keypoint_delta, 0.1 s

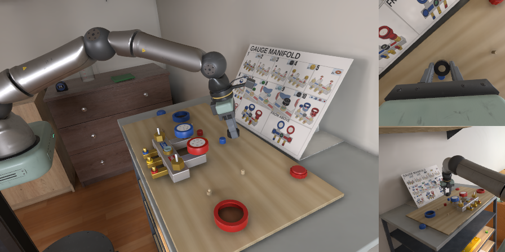R 105 381 664, 24 97 -3, -16 1 -99, 38. Camera 439, -5 46 88, 99 11 0

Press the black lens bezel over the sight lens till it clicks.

R453471487498501489501500508
